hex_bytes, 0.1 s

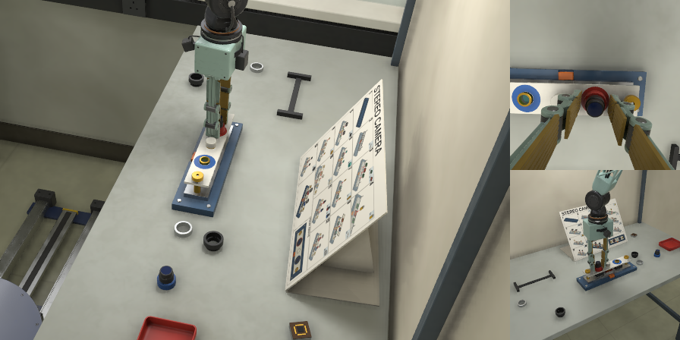R -19 956 1227, 0 100 0, 30 0 96, 47. Base. Camera 1851, 5 67 74, 100 -8 0

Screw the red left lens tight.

80080080080180064FBAF800800800
